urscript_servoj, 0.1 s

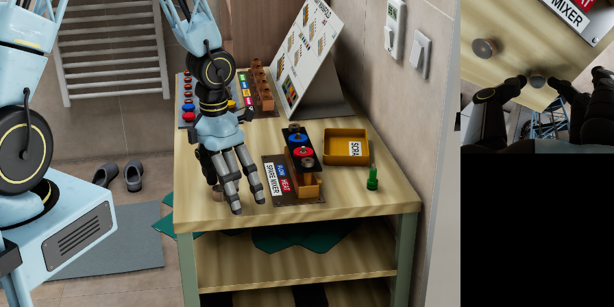R joints -3 30 -14 133 22 19 80, 517 -74 39, 1 0 -100, -35 -94 0, 41, tips 0 -33 175, 30 108 169, 0 31 178, -30 108 170. Torso joints 485. Camera -374 -780 724, 70 53 -47, 58 -82 -6
servoj([-0.0537, 0.5165, -0.2452, 2.3280, 0.3888, 0.3265, 1.4027])
rq_move(187)
set_thumb([0.000, -0.033, 0.175])
set_index([0.030, 0.108, 0.169])
set_middle([0.000, 0.031, 0.178])
set_ring([-0.030, 0.108, 0.170])
set_torso([0.485])

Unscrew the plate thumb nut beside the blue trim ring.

servoj([-0.0997, 0.4476, -0.3016, 2.2834, 0.3092, 0.4402, 1.4691])
rq_move(184)
set_thumb([0.000, -0.034, 0.175])
set_index([0.030, 0.122, 0.159])
set_middle([0.000, 0.032, 0.178])
set_ring([-0.030, 0.123, 0.159])
